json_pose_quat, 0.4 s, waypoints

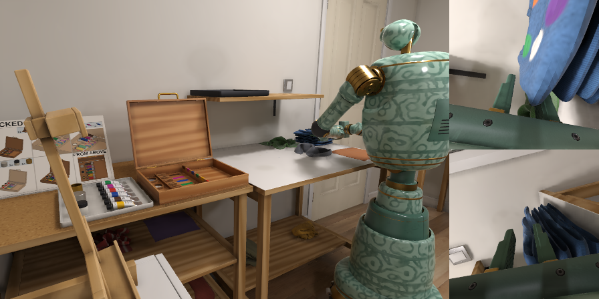R 653 -170 95, 97 18 -13, -13 -3 -99, 28. L 624 18 93, 99 4 -14, -14 -1 -99, 28. Base. Camera -821 1215 397, 90 -36 -23, -37 -93 0
{"right": {"position": [0.653, -0.170, 0.095], "rotation": [0.505, -0.579, 0.482, -0.422], "gripper": 0.028}, "left": {"position": [0.624, 0.018, 0.093], "rotation": [0.473, -0.546, 0.522, -0.454], "gripper": 0.028}, "base": [0.000, 0.000, 0.000]}

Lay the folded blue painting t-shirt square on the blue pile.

{"right": {"position": [0.653, -0.191, 0.098], "rotation": [0.504, -0.578, 0.483, -0.422]}, "left": {"position": [0.620, 0.039, 0.095], "rotation": [0.473, -0.546, 0.521, -0.455]}}
